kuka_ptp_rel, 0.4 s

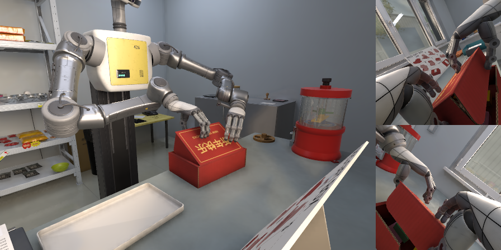R joints 42 33 -67 120 0 -81 73, 590 -16 931, 28 7 -96, 93 22 29, 59, tips 12 13 134, 25 88 135, 7 88 135, -11 85 132. L joints 47 53 -62 103 79 -21 -3, 655 92 905, 8 -44 -90, -56 72 -40, 60, tips 13 -15 134, 25 -93 136, 6 -91 135, -12 -88 131. Torso joints 765. Base. Camera 1089 -572 1165, -68 69 -25, 71 70 0

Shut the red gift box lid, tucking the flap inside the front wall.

R: PTP_REL {A1 -1.00, A2 -0.36, A3 -0.53, A4 -0.28, A5 -0.50, A6 0.12, A7 0.11}
R: GRIP(41.3)
R: SET_thumb({thumb_x -0.6, thumb_y -2.0, thumb_z 0.2})
R: SET_index({index_x 0.1, index_y 1.1, index_z 0.0})
R: SET_middle({middle_x 0.0, middle_y -1.2, middle_z 0.0})
R: SET_ring({ring_x 0.0, ring_y -1.2, ring_z 0.0})
L: GRIP(74.2)
L: SET_thumb({thumb_x 0.1, thumb_y 6.5, thumb_z -0.6})
L: SET_index({index_x 0.0, index_y -1.0, index_z 0.0})
L: SET_middle({middle_x 0.0, middle_y -2.8, middle_z 0.0})
L: SET_ring({ring_x 0.0, ring_y -4.1, ring_z 0.0})
